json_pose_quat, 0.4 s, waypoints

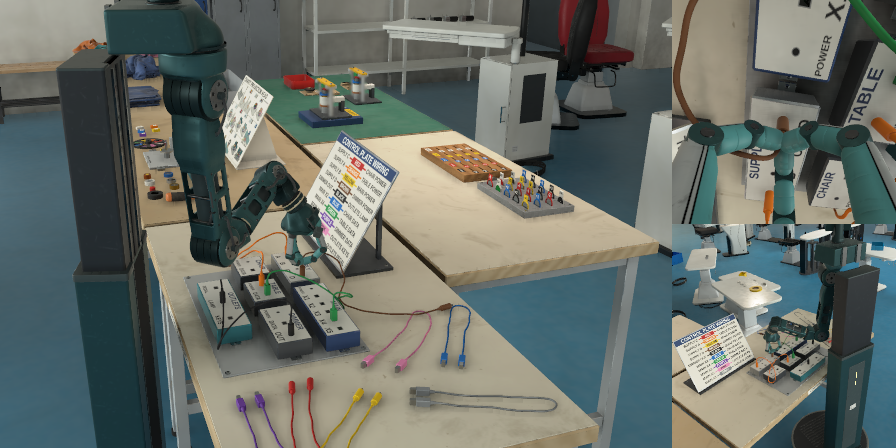R 287 248 899, 0 0 -100, -100 8 0, 0, tips 0 -9 137, 4 2 135, -8 5 136. Base. Camera 268 -1580 1744, 5 93 -37, 100 -6 0
{"arm": {"position": [0.287, 0.248, 0.899], "rotation": [0.002, -0.679, 0.734, 0.000], "gripper": 0.000, "thumb": [0.000, -0.009, 0.137], "index": [0.004, 0.002, 0.135], "middle": [-0.008, 0.005, 0.136]}, "base": [0.000, 0.000, 0.000]}

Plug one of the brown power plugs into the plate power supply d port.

{"arm": {"position": [0.284, 0.243, 0.884], "rotation": [-0.013, -0.679, 0.734, -0.005], "gripper": 0.008, "thumb": [0.000, 0.008, 0.124], "index": [-0.014, -0.008, 0.117], "middle": [0.012, -0.006, 0.117]}}
